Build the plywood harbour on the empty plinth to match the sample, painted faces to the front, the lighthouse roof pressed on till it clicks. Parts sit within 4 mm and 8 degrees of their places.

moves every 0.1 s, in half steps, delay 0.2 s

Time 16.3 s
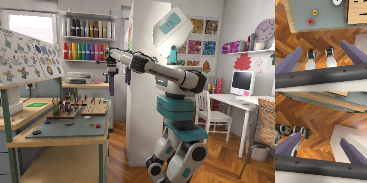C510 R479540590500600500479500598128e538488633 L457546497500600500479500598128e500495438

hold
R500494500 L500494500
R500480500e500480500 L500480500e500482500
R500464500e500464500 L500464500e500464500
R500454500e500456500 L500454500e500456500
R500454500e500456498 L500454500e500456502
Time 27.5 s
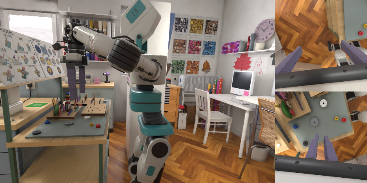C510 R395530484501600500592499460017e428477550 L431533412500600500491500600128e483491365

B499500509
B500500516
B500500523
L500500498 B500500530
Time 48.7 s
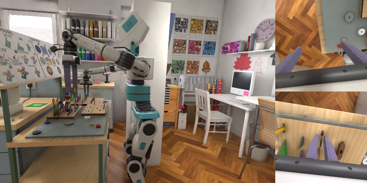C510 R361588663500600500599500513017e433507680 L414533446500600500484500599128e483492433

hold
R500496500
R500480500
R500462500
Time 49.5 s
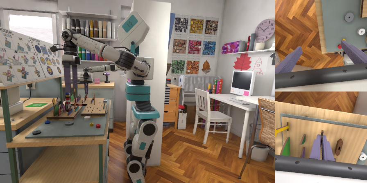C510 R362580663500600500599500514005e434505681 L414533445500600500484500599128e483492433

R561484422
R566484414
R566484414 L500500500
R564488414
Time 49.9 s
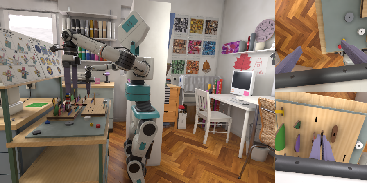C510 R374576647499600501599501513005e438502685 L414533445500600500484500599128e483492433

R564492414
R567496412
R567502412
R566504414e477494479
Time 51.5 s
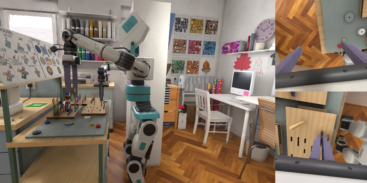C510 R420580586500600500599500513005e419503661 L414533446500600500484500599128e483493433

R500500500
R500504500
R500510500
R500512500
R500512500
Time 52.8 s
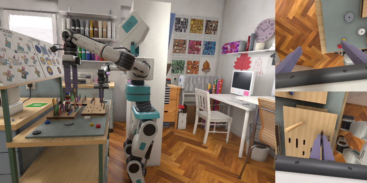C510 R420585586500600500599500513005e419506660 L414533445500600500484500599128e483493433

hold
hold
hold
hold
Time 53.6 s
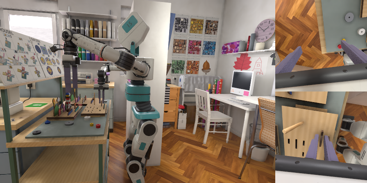C510 R420584586500600500599500513017e419505660 L414533446500600500484500599128e483492433

R497470506
R482470528
R463468549
R449472564
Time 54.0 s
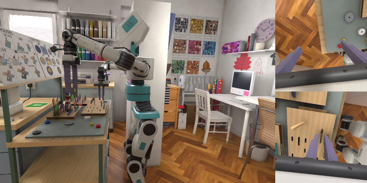C510 R418577589500600500599500513017e421501663 L414533445500600500484500599128e483492433

R442482571
R438502570
R438520570
R438530570
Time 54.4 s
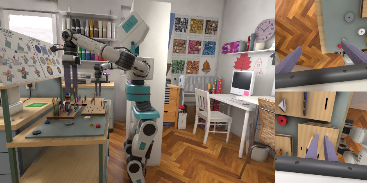C510 R406573603500600500599500513017e429501675 L414533445500600500484500599128e483492433

R438532568e523508525
R441534564e518508519
R445534559e514508512
R460532543
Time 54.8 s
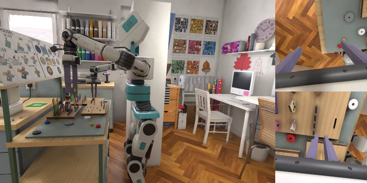C510 R393580618501600500599499513017e434503680 L414533446500600500484500599128e483492433

R477526523
R491516509
hold
hold
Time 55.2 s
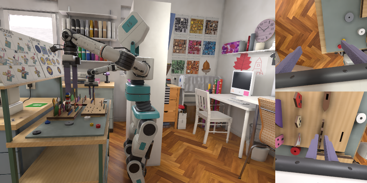C510 R387586625500600500599500513017e434505681 L414533445500600500484500599128e483492433

R502514500
R502530500
R500536500
R500530500
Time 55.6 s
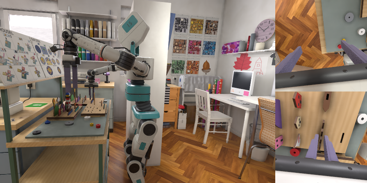C510 R387589625500600500599500513017e434506681 L414533445500600500484500599128e483492433

R500518500
hold
hold
R500500500500500500483
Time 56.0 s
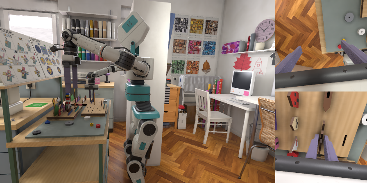C510 R387593625500600500599500513017e434508680 L414533445500600500484500599128e483492433

hold
hold
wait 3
R500496500
R500478500
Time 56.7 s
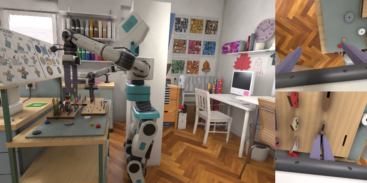C510 R387593625500600500599500513005e434508680 L414533445500600500484500599128e483492433

R500462500
R500462500
R499470494
R491482460
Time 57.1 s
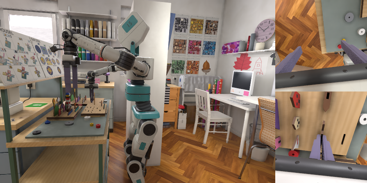C510 R387588625500600500599500513005e434506681 L414533445500600500484500599128e483492433

R482490425
R479494406e443494433
R478496400e446494426
R480496398e450498422
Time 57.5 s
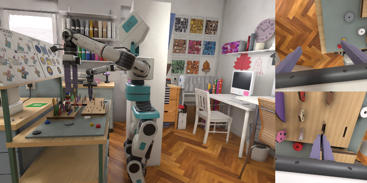C510 R384584614501600501599499513005e426505671 L414533445500600500484500599128e483492433

R492498400
R519496404
R549496412
R567498423
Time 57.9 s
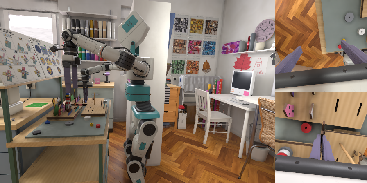C510 R382583592501600501599499513005e416505655 L414533445500600500484500599128e483492433

R576498430
R580498434
R582498435
R582498433
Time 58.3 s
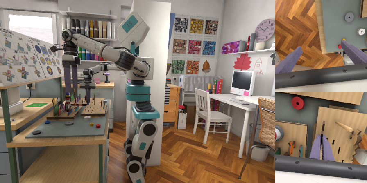C510 R397583575500600501599500513005e413505646 L414533445500600500484500599128e483492433

R580498432e488496440
R578500436
R573504440
R555514455
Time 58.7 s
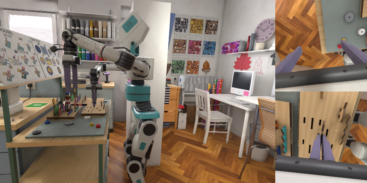C510 R414582560500600501599500513005e411504632 L414533445500600500484500599128e483492433

R532518474
R514514490
hold
hold
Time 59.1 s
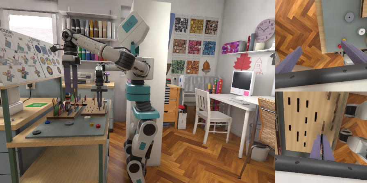C510 R425585552500600501599500513005e410507624 L414533445500600500484500599128e483492433

hold
R498504500
R498510500
R500512498
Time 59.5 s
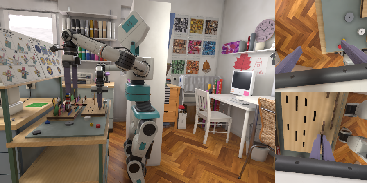C510 R425586552500600500599500513005e410507624 L414533445500600500484500599128e483492433

R500510498
R500506500
hold
hold
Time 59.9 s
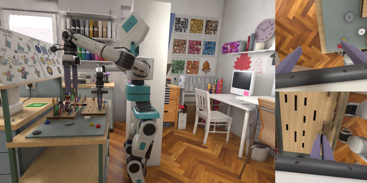C510 R425588551500600500599500513005e410508624 L414533445500600500484500599128e483492433

R500510500
R500518500
R500516500
R500508500500500502512
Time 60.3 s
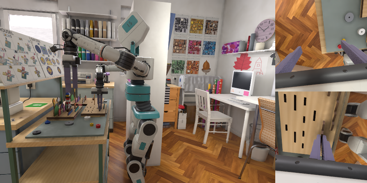C510 R425590551500600500599500513005e410509624 L414533445500600500484500599128e483492433

hold
R500502500
hold
hold
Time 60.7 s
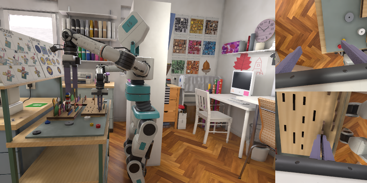C510 R425591551499600500599501513005e411510624 L414533445500600500484500599128e483492433

hold
R500496500
R500480500
R500466500
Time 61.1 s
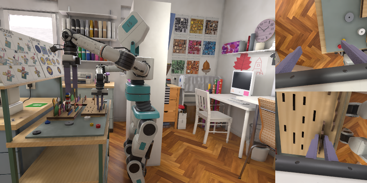C510 R425591551499600500599501513017e411510624 L414533445500600500484500599128e483492433

R500466500
R499470506500500500513
R491472533
R483472566
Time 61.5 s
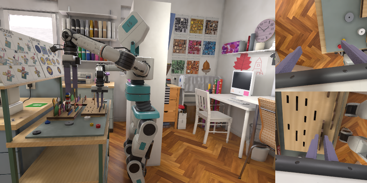C510 R425584552499600500599501513017e410506625 L414533445500600500484500599128e483492433

R478474588
R477476596
R475476595
R476476598
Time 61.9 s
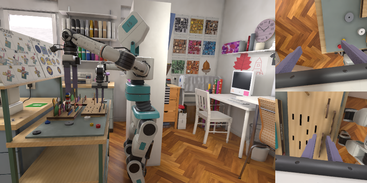C510 R420578569499600500599501513030e413502644 L414533446500600500484500599128e483492433

R476476598e543480599
R474478597
R469484595
R461494593
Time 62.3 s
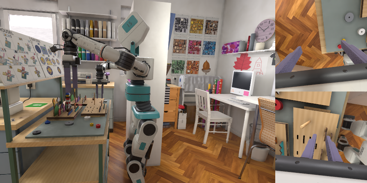C510 R415573591499600499599501513030e422499666 L414533445500600500484500599128e483493433

R455506591
R453516590
R453522590
R451522590e543506538
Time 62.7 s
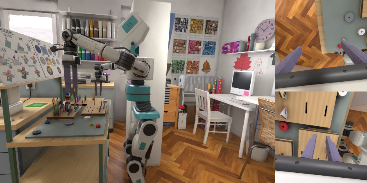C510 R405574611500600500599500514030e434501681 L414533445500600500484500599128e483493433

R451520588e538504532
R453522588e535502525
R453522590
R451520590
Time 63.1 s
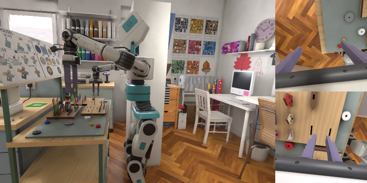C510 R395579631500600500599500514030e443502688 L414533445500600500484500599128e483492433

R454522586
R458524581
R468526558
R481524534
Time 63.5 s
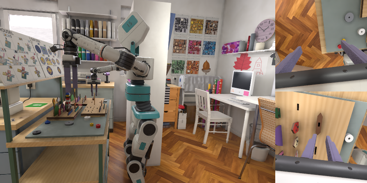C510 R385583650500600500599500514030e447504691 L414533446500600500484500599128e483492433

R492514513
hold
R500500500
R500500500500500500500
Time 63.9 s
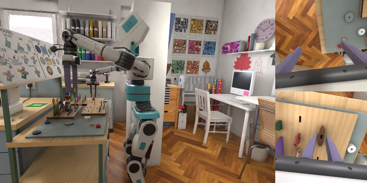C510 R382587654500600500599500513030e447505691 L414533445500600500484500599128e483492433

hold
R500502500
R500514500
R500524500
R500528500
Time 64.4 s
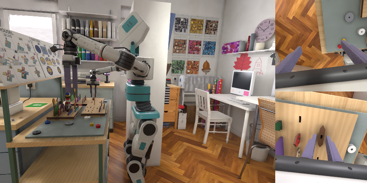C510 R383588655500600500599500514030e447506691 L414533445500600500484500599128e483492433

R502526500
R502516500
hold
hold
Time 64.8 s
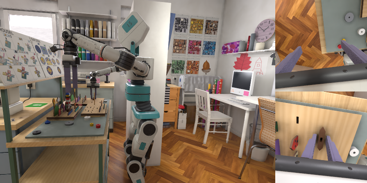C510 R383593655500600500599500513030e446507690 L414533445500600500484500599128e483492433

R500500500500500500470
hold
hold
hold
R500496500
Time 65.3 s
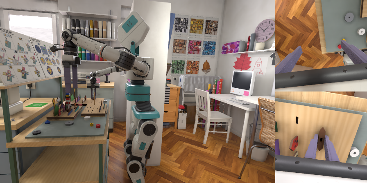C510 R383593655500600500599500513017e446507690 L414533445500600500484500599128e483492433

R500478500
R503460494
R514462470
R528470443
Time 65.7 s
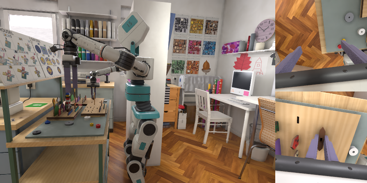C510 R383589654499600500599501514017e447506691 L414533446500600500484500599128e483492433

R539478425
R544480415e481490489
R546480414e476490487
R547480412e474492480
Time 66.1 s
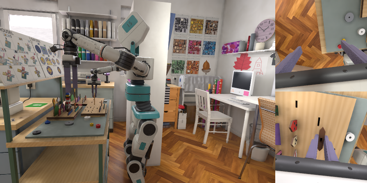C510 R391583639499600501599501513017e445504690 L414533446500600500484500599128e483492433

R547480412e467492475
R547480412
R547480412
R547482412
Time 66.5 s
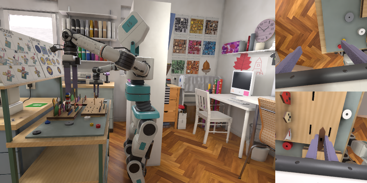C510 R401579619499600501599501513017e438502684 L414533445500600500484500599128e483492433

R547480412
R545482411e449488442
R535490408e445490428
R521500404e445494416
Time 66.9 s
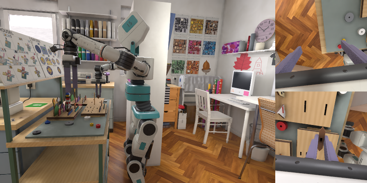C510 R411574600499600501599501513017e427501673 L414533446500600500484500599128e483492433

R512514403
R507524404
R505536410
R503546422
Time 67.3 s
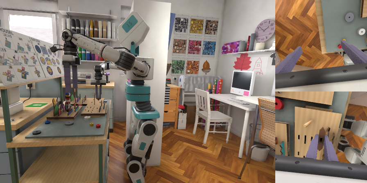C510 R414577579500600501599500513017e416501653 L414533445500600500484500599128e483492433

R501544450
R499536478
R499522494
hold
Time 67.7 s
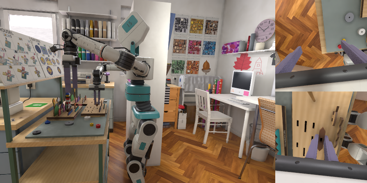C510 R415586567500600501599500513017e412507641 L414533445500600500484500599128e483492433

hold
hold
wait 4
R500500502501500496500
R500500502501500494500
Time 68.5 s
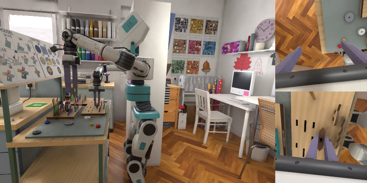C510 R415587567500600500599500513017e412507641 L414533445500600500484500599128e483492433

R500502500501500492500
R500502498501500492500
R498502498501500492500
R498502500501500494500
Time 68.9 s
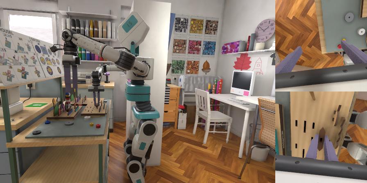C510 R415587567505600501599495513017e412508641 L414533445500600500484500599128e483492433

R500502500501500494500
R500502500501500492500
R500502500501500492500
R500502500501500494500
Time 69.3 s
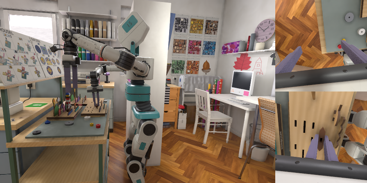C510 R415588567510600501599490514017e412509640 L414533445500600500484500599128e483492433

R500504500
R500504500
R502504500
hold
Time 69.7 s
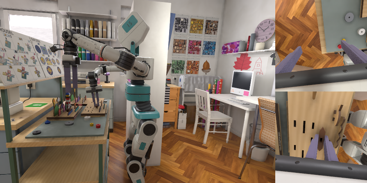C510 R415588567513599502598486513017e412510639 L414533445500600500484500599128e483492433

R500502502
R500502502
R498502500
hold
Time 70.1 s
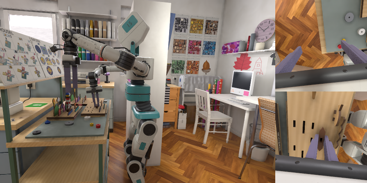C510 R415589567513599502598487513017e412510640 L414533445500600500484500599128e483492433

R498504500500500502500
R498504500499500506500
R500504502498500512500
R500504500498500516500
